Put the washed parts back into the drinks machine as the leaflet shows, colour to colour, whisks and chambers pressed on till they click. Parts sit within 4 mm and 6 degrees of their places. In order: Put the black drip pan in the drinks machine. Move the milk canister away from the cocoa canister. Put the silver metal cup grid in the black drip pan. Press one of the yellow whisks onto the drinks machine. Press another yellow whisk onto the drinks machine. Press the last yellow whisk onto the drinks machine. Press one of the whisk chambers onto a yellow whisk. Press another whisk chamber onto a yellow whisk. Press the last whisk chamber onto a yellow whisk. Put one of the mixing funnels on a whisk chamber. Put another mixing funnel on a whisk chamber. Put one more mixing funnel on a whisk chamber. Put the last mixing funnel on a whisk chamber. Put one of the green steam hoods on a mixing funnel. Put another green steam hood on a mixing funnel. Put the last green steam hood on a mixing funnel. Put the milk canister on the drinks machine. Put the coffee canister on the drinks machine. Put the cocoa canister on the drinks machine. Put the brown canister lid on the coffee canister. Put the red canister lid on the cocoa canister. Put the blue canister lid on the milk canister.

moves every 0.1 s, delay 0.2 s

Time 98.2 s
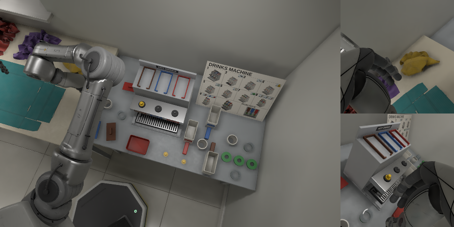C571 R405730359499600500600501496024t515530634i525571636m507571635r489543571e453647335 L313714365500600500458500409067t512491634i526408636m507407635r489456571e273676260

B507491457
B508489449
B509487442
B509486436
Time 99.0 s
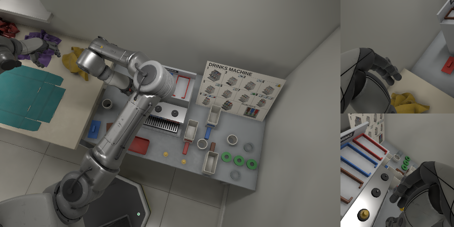C571 R455731357499600500595501468024t515530634i525571636m507571635r489543571e490647322 L369714389500600500434500425067t512491634i526408636m507407635r489456571e297676296

B512481415
B512480413
B512480412
B513480412
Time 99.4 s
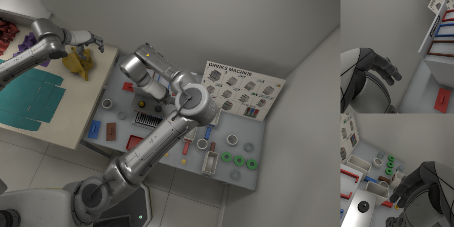C571 R500731342499600500583501444024t515530634i525571636m507571635r489543571e527647296 L425714396500600500416500445067t512491634i526408636m507407635r489456571e335676328

B513481413
R498498499500500499500 B512481415
B512481418
B512482421
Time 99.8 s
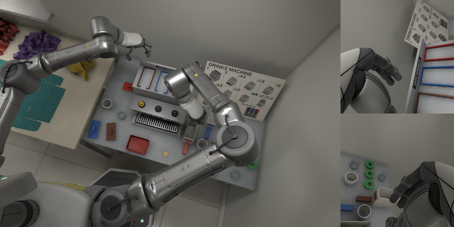C571 R536731319500600500566500425024t515530634i525571636m507571635r489543571e551647267 L477714389500600500405500468067t512491634i526408636m507407635r489456571e373676345

B511483425
B510485430
B509486436
L497498499 B508487442
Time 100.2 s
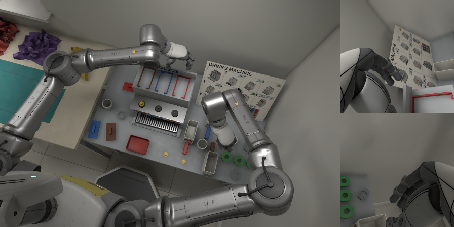C571 R562731291500600500548500412024t515530634i525571636m507571635r489543571e566647238 L520714373500600500401500489067t512491634i526408636m507407635r489456571e409676352

B508488449
B507491457
B506493464
B504494472
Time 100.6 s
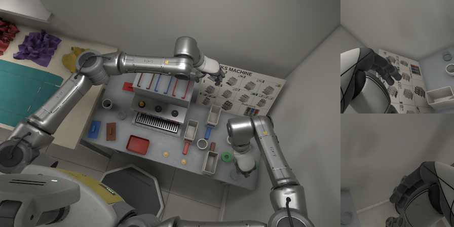C571 R577731269500600500535500406024t515530634i525571636m507571635r489543571e572647216 L547714356500600500400500504067t512491634i526408636m507407635r489456571e434676353

B503496481
B501498490
hold
hold
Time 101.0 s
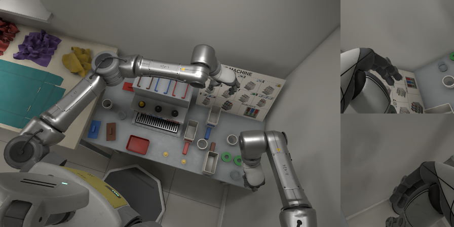C571 R581731259500600500529500404024t515530634i525571636m507571635r489543571e573647207 L557714348500600500400500510067t512491634i526408636m507407635r489456571e444676352

R498499500
hold
hold
hold
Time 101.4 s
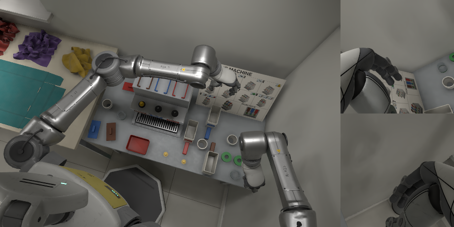C571 R581731260500600500529500404024t515530634i525571636m507571635r489543571e573647207 L557714348500600500401500510067t512491634i526408636m507407635r489456571e444676352

hold
hold
R491504503500499500500t500499500i500502500m500502501 L493492502500499500500
R483510506500497500500 L489485506500497500500
R474518510500494500500 L483476510500495500500
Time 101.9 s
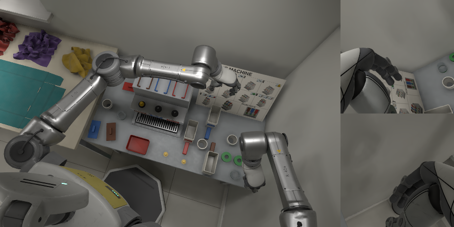C571 R581731260500600500529500404024t515530634i525571636m507571635r489543571e574647208 L557714348500600500400500510067t512491634i526408636m507407635r489456571e443676352

R467523513500492500500t500499500m500501500 L478470513500493500500
R460528515500490500500 L475464514500491500500
R456530516500488500500 L475463515500490500500
R455532517500486500500e498516545 L478468514500492500500
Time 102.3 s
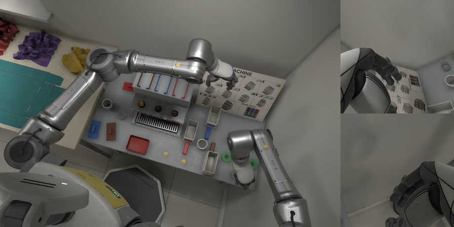C571 R570739264500600500537500407027t515529634i525573636m507573636r489543571e574651217 L550704353500600500400500502067t512491634i526408636m507407635r489456571e436670357

R456532517500486500500e496518547 L481473511500494500500
R456532518500485500500e492521551 L486480508500496500500
R455532518500484501500e489523551 L489485505500497500500
R455532517500484501500 L494492502
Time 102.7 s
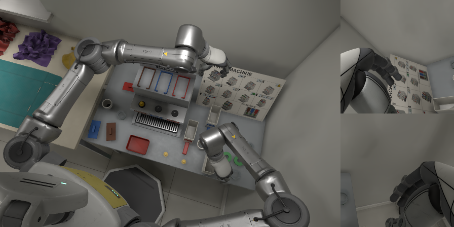C571 R554751270501600500553499415028t515529634i525573636m507573636r489543571e574656232 L543693358501600500400501492067t512491634i526408636m507407635r489456571e431665359

R456532517501484501500 L497496500
R456532517501484500500
R456531517501484500500
R455531518500484500500
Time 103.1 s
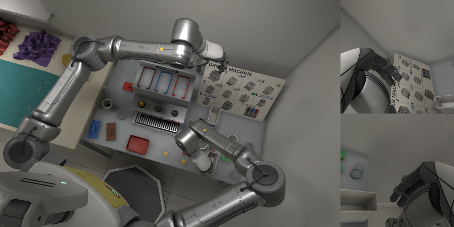C571 R534767279500600500573500431028t515529634i525573636m507573636r489543571e566669258 L540689359501600500401501489067t512491634i526408636m507407635r489456571e429663360

R455532518500485501500
R455532517500485501500
R456531517501486500500
R458530516501487500500
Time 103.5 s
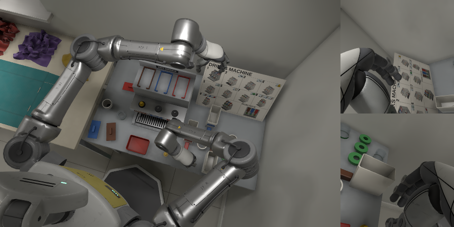C571 R516780287500600499586500449028t515529634i525573636m507573636r489543571e552683276 L540689359500600500401500489067t512491634i526408636m507407635r489456571e429663360

R460530515500489500500
R467527512500491500500
R475524509501493501500
R485519505501496501500
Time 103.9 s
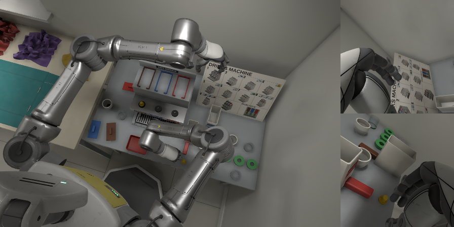C571 R499793293501600499594499465028t515529634i525573636m507573636r489543571e537696287 L540689359500600500401500489067t512491634i526408636m507407635r489456571e430663360

R493515502
R498509500
hold
hold
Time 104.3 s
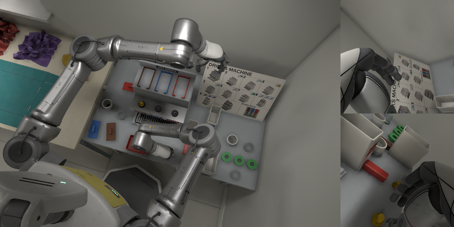C571 R494801296500600499595500470028t515529634i525573636m507573636r489543571e532701289 L540689359501600500401501489067t512491634i526408636m507407635r489456571e429663360

hold
hold
hold
R500499499
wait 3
R500507499
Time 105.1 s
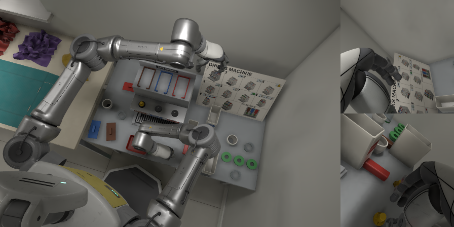C571 R494802296500600500595500469028t515529634i525573636m507573636r489543571e533701289 L540689359501600500401501489067t512491634i526408636m507407635r489456571e429663360

R501515499
R501521499500499500500
R501523500
R500521500
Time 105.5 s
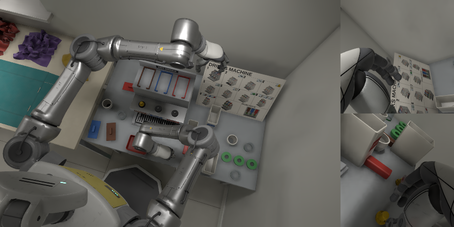C571 R494807296500600500595500470028t515529634i525573636m507573636r489543571e531705288 L540689359501600500401501489067t512491634i526408636m507407635r489456571e429663360

R500516499
R500508499
hold
R499500499
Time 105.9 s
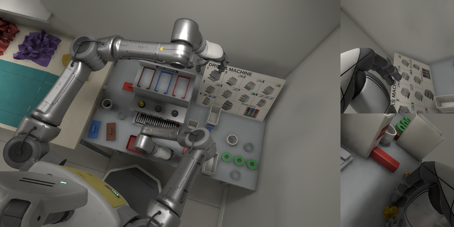C571 R495814296500600500595500470028t515529634i525573636m507573636r489543571e530709288 L540689359501600500401501489067t512491634i526408636m507407635r489456571e429663360

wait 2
R500499499
Rt501504500i500495500m500496500
Rt501505500i500493500m500494500
Ri500493500
Rt501504500i500493499m500494499
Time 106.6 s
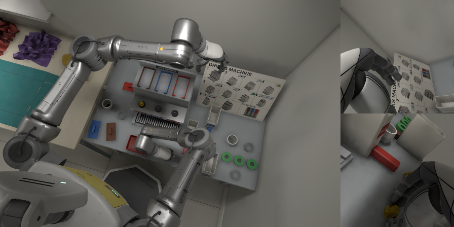C571 R495814296500600500595500470024t515531634i525570636m507571636r489543571e530709287 L540689359501600500401501489067t512491634i526408636m507407635r489456571e429663360

Rt501504500i500493499m500494499
Ri500494500m500495500
Rt500499500i500495500m500501500
Rt500502500i500499500m500499500
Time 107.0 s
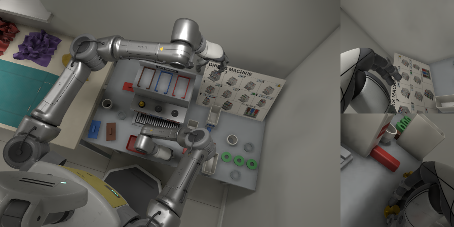C571 R495814296500600500595500470011t516535634i526561635m507564635r489543571e530709287 L540689359501600500401501489067t512491634i526408636m507407635r489456571e429663360

Rt501507498i499499499m500498499r500500499
Rt501511497i499498498m500496498r500500497
R499495499t501508498m500497499
R499486500t500507498i499496498m500496498r500500497
